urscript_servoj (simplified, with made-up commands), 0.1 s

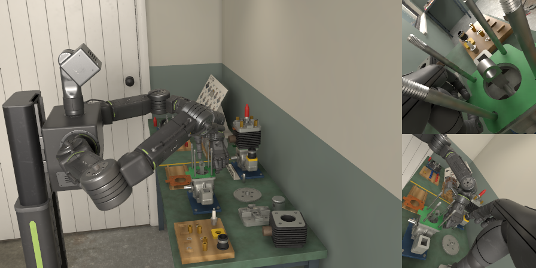R joints 116 75 -92 109 133 -62 -34, 449 -219 312, 12 29 -95, 36 88 31, 81, tips 13 -10 103, 18 89 104, 3 90 105, -11 90 102, -24 88 86. L joints 94 26 -97 82 115 -57 -42, 539 3 113, 2 4 -100, 0 100 4, 8, tips 15 -24 90, 15 -53 92, 5 -37 58, -8 -34 51, -18 -34 46. Torso joints 622. Base. Camera 236 -1392 776, 16 93 -34, 98 -18 -2
right: servoj([2.0207, 1.3092, -1.6000, 1.9084, 2.3252, -1.0810, -0.5867])
right: rq_move(0)
right: set_thumb([0.013, -0.010, 0.103])
right: set_index([0.018, 0.089, 0.104])
right: set_middle([0.003, 0.090, 0.105])
right: set_ring([-0.011, 0.090, 0.102])
right: set_little([-0.024, 0.088, 0.086])
left: servoj([1.6331, 0.4531, -1.6862, 1.4376, 2.0092, -0.9882, -0.7264])
left: rq_move(229)
left: set_thumb([0.015, -0.024, 0.090])
left: set_index([0.015, -0.053, 0.092])
left: set_middle([0.005, -0.037, 0.058])
left: set_ring([-0.008, -0.034, 0.051])
left: set_little([-0.018, -0.034, 0.046])
set_torso([0.622])
set_base([0.000, 0.000, 0.0000])

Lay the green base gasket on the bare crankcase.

right: servoj([2.0208, 1.3092, -1.5997, 1.9087, 2.3244, -1.0804, -0.5872])
left: servoj([1.6245, 0.4519, -1.6876, 1.4349, 2.0039, -0.9823, -0.7286])
left: rq_move(236)
left: set_thumb([0.014, -0.025, 0.090])
left: set_index([0.015, -0.051, 0.091])
